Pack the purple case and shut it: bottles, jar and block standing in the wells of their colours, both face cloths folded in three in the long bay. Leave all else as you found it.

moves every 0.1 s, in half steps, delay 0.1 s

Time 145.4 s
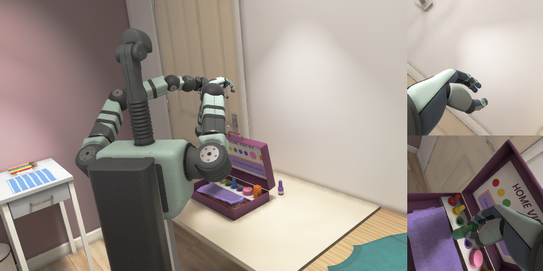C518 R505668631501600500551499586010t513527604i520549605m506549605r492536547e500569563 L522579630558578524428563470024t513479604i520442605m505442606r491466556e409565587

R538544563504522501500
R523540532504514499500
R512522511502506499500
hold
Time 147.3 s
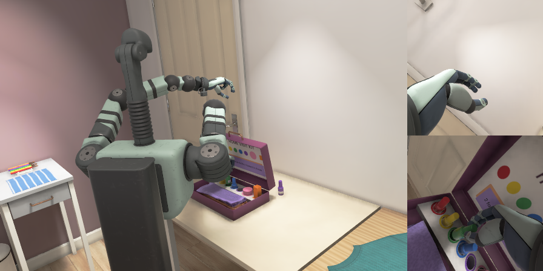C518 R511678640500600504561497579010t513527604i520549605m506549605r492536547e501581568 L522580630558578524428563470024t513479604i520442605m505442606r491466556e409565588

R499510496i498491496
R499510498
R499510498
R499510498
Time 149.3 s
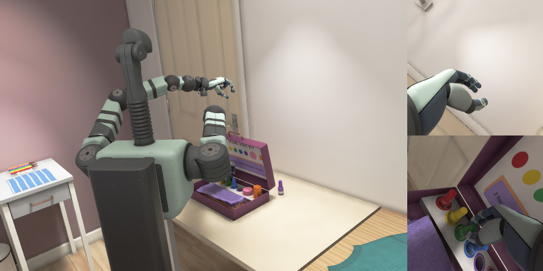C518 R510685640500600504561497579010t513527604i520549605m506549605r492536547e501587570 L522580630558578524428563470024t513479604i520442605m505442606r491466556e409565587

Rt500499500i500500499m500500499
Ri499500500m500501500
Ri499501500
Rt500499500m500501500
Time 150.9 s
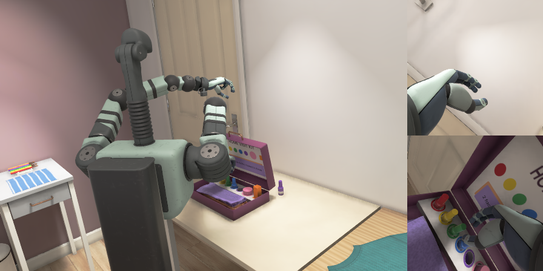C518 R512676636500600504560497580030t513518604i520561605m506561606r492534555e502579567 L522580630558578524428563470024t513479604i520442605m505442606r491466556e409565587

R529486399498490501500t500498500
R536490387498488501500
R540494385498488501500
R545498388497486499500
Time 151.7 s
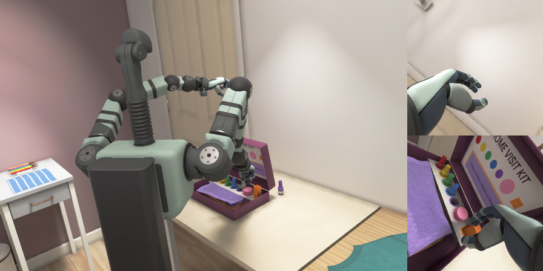C518 R530673593499600503544497590034t513516604i520563605m506563606r492534555e525560549 L522580630558578524428563470024t513479604i520442605m505442606r491466556e409565588

R576500437498480501500
R577498459497478499500
R575498479499478498500
R577496502499478498500
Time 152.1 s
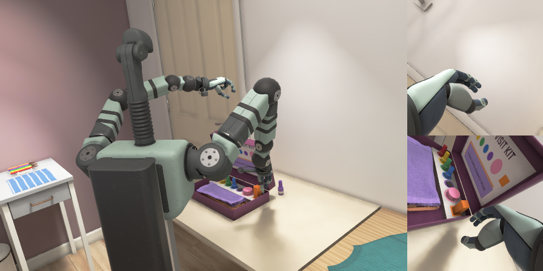C518 R547674581499600502531499595034t513516604i520563605m506563606r492534555e545561531 L523580630558578524428563471024t513479604i520442605m505442606r491466556e409565588

R576494519499476498500
R569494536499474498500
R561494551499472498500
R548494568498470501500
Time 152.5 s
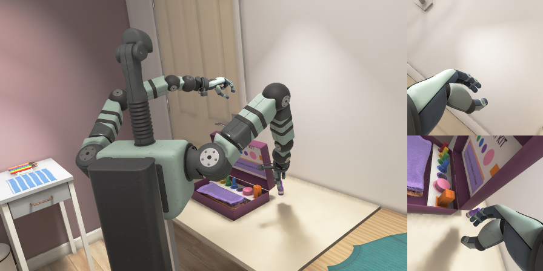C518 R565673588500600501510499600034t513516604i520563605m506563606r492534555e552566527 L522580630558578524428563470024t513479604i520442605m505442606r491466556e409565588

R533494580500468500500
R519496588499464498500
R507498595499464498500
R497502579500470500500
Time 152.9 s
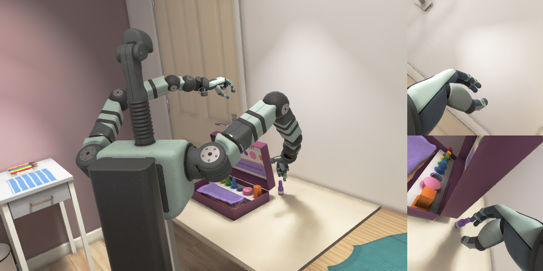C518 R570673607500600500484500599034t513516604i520563605m506563606r492534555e552577538 L522580630558578524428563470024t513479604i520442605m505442606r491466556e408565588

R495506554502480499500
R496504527502490499500
hold
hold
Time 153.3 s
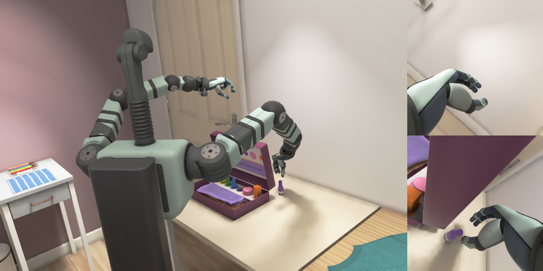C518 R570674615500600500474500597034t513516604i520563605m506563606r492534555e551583542 L522580630558578524428563470024t513479604i520442605m505442606r491466556e408565588

hold
R497518497t500501500m500498500
R497536497499500498500t500504500i500496500m500496500
R497544497
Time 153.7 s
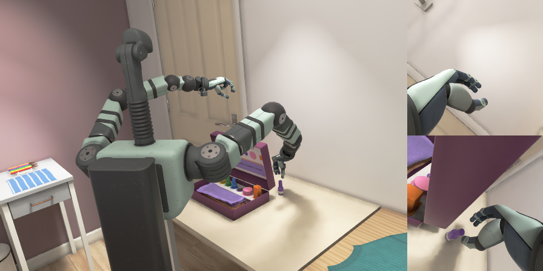C518 R570677614500600500474500597033t513516604i520562605m506562606r492534555e551584543 L522579630558578524428563470024t513479604i520442605m505442606r491466556e408565588

R497542499t500502500i499500500m500499499
R497534499t500506499i499498500m499496499r500500499
R497524497t500499500i500501500m500499500r500500501
R497512497t500504500i500498500m500498500r500500499
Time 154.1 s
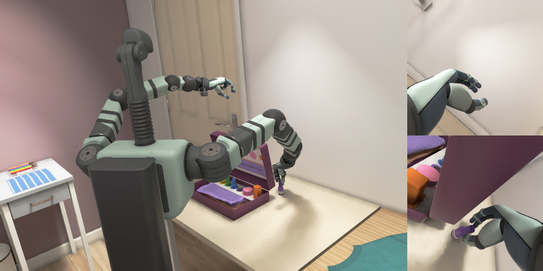C518 R570685615500600500474501597024t513522604i520559605m505557605r492534555e551591545 L522580630558578524428563470024t513479604i520442605m505442606r491466556e408565588

Rt500499500i500499500m500501500r500500501
Rt500502500m500499500r499500500
Rr500500501
Rt500504500i500496500m500496500
Rm500496500
Rt500503500i500496500m500495500
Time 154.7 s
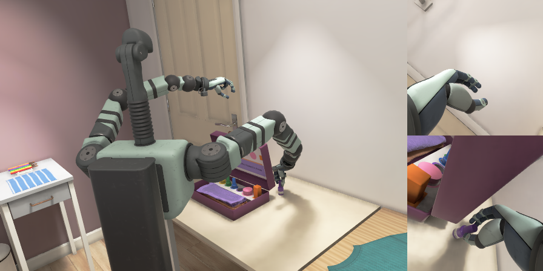C518 R570686614500600500474500597019t513524604i520556605m505555605r492534556e551593545 L522580630558578524428563470024t513479604i520442605m505442606r491466556e408565588

Rt500503500i500496500m500495500
Rt500503500i500496500m500495500
R497498499t499499500i500496500m499500500
Ri500496500m500501500
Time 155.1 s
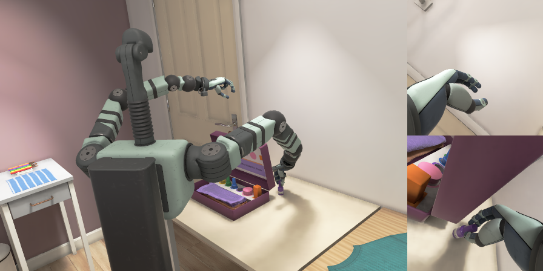C518 R570686614500600500474500597012t513526605i520552605m505550606r492534556e551593545 L522580630558578524428563470024t513479604i520442605m505442606r491466556e408565588

Rt500504499i500499500m500498499r500500499
Rt501511497i499498499m500495498r500500498
Rt501510498r500500497
Rt501509498i499497499
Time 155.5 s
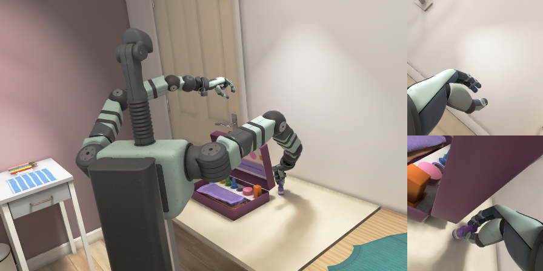C518 R570686614500600500474500597011t513527604i520551605m505550605r492534555e551593545 L522580630558578524428563470024t513479604i520442605m505442606r491466556e408565588

Rt501509497i500496498m500495498r500500498
Rr500500498
Rt501509497i499495498r500500498
Rr500500498
Rt501510497m500494498r500500498
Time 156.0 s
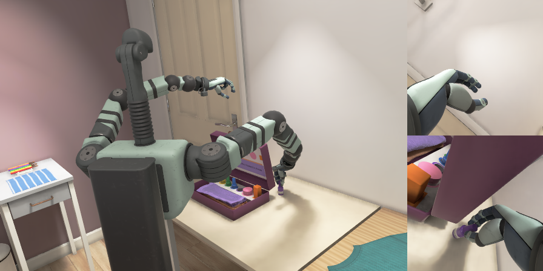C518 R570686614500600500474500597010t513528604i520551605m505550605r492534551e551593545 L522580630558578524428563470024t513479604i520442605m505442606r491466556e408565588

Rr500500498
Rr500501498
Rr500501498
Rt500511497
Rr500501499
R496498499m499494497
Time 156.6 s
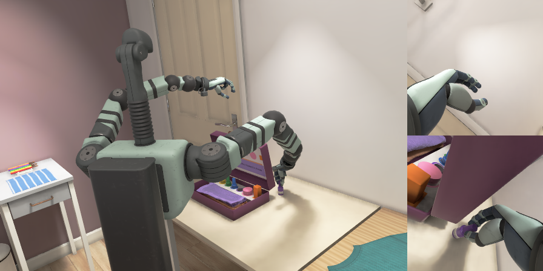C518 R570686614500600500474500597010t513528604i520551605m506550605r492535548e551593545 L522580630558578524428563470024t513479604i520442605m505442606r491466556e408565588

hold
Rt501512496i499494498m499493497r500501499
hold
hold
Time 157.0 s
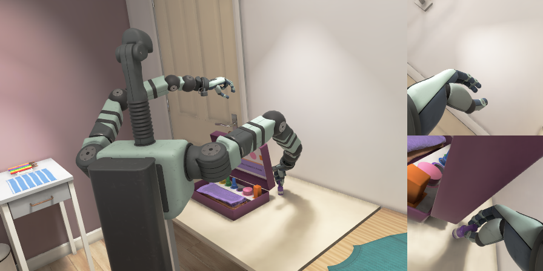C518 R570686615500600500474500597010t513528604i519551605m505549605r492536547e551593545 L522580630558578524428563470024t513479604i520442605m505442606r491466556e408565588

R497482497
R498468494
R499464485502504499500
R500470475500510500500
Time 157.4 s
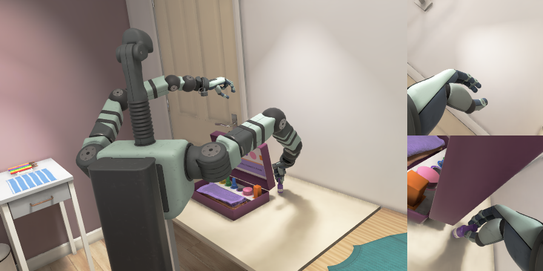C518 R570682613501600500475500597010t513528604i519551605m505549605r492536547e551588544 L522580630558578524428563470024t513479604i520442605m505442606r491466556e408565588

R501472458500518500500
R499474441500526500500
R495476430500532500500e509446453
R487480424500534500500
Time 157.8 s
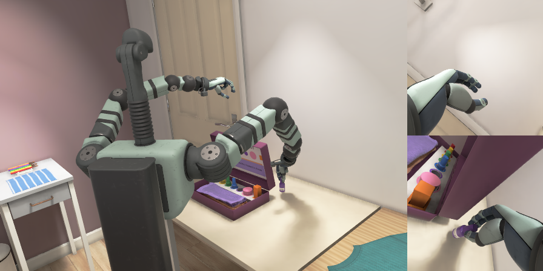C518 R570677604500600500490500599009t513528604i519551605m505549605r492536547e552579539 L522580630558578524428563470024t513479604i520442605m505442606r491466556e408565588

R478484429499532498500
R470484436499530498500
R461484446500528500500
R452484453500526500500
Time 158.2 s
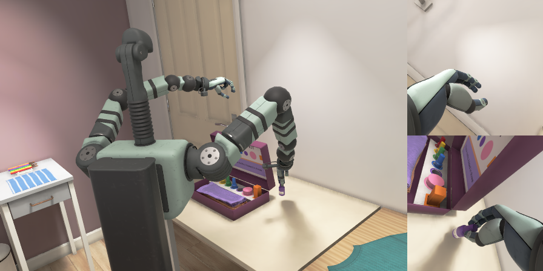C518 R564674588501600501516499599009t513528604i519551605m505549605r492536547e552566527 L522580630558578524428563470024t513479604i520442605m505442606r491466556e408565588

R444484460500526500500
R437484469500526500500
R434484480500524500500
R433484489499522498500t500512496
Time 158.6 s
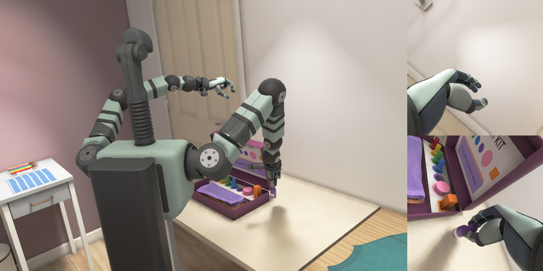C518 R554671582501600501533499594009t513528604i519551605m505549605r492536547e548561526 L522580630558578524428563471024t513479604i520442605m505442606r491466556e409565588

R433484501499520498500
R434486510500520500500
R439488520500518500500
R443490532500518500500
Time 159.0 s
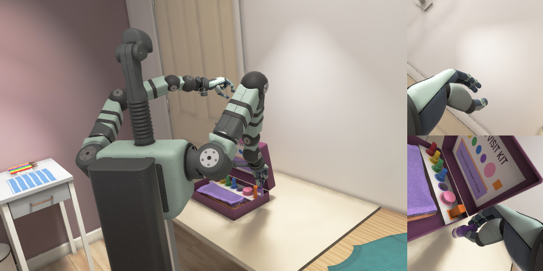C518 R539668584502600501548499588009t513528604i519551605m504549605r492536547e532554538 L522580630558578524428563470024t513479604i520442605m505442606r491466556e409565588

R447492543500518500500
R453494554500518500500
R459496567500516500500
R464498575500516500500
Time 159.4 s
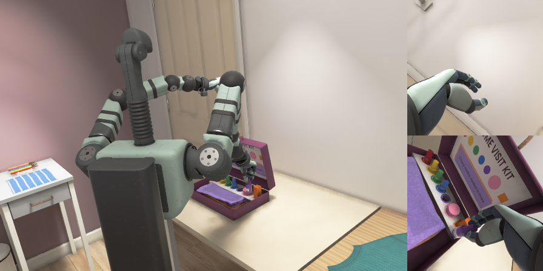C518 R530667593502600500557499582009t513528604i519551605m504549605r492536547e519554547 L522580630558578524428563470024t513479604i520442605m505442606r491466556e409565588

R472502585502516499500
R478508592502516499500
R484514585500514500500
R489520569500510500500
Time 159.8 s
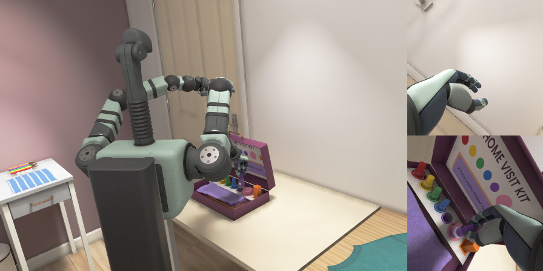C518 R524668612502600501567498574009t513528604i519551605m504549605r492536547e508560556 L522580630558578524428563470024t513479604i520442605m505442606r491466556e409565588

R494524551502506499500
R497526535502504499500
R500524519
R498522507
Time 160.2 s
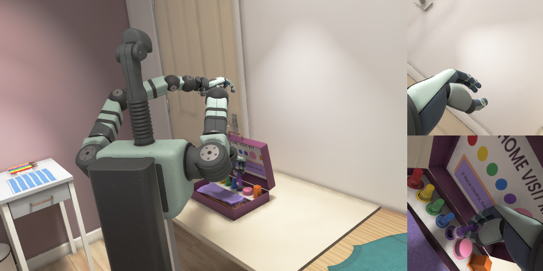C518 R523674623502600500570498571009t513528604i519551605m504549605r492536547e505569562 L522580630558578524428563470024t513479604i520442605m505442606r491466556e409564588

R498514501
hold
hold
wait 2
Rt499512496
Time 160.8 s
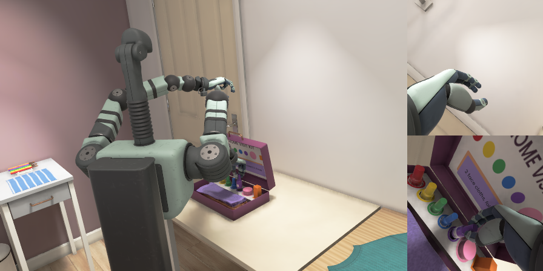C518 R523677623502600501570498571009t513528604i519551605m504549605r492536547e504573564 L522579630558578524428563470024t513479604i520442605m505442606r491466556e409564588

R502498499
hold
R501498497
hold
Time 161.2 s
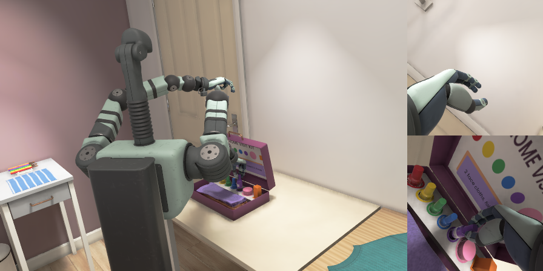C518 R523677624502600501570498571009t512528604i519551605m504549605r492536547e505573564 L522580630558578524428563470024t513479604i520442605m505442606r491466556e409565588

hold
hold
R497502499499502498500
R497506499499502496500
R497510499499500496500
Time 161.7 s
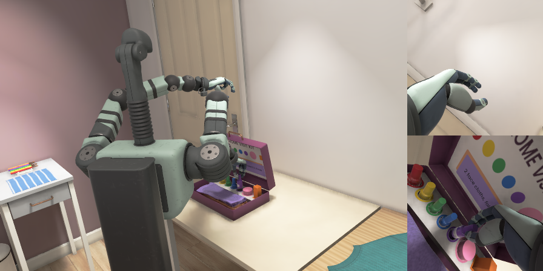C518 R523677624503600500571498571009t512528604i519551605m504549605r492536547e504573564 L522580630558578524428563470024t513479604i520442605m505442606r491466556e409565588

R499510496
R499510498
R499510498
R499510498
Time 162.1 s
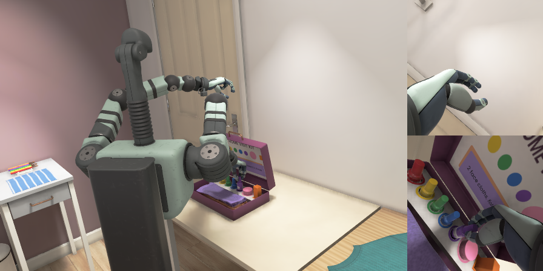C518 R523680624504600500570497571009t512528604i519551605m504549605r492536547e503576566 L522580630558578524428563470024t513479604i520442605m505442606r491466556e409564588

R499510498
R499508498
R499508498
R499510496
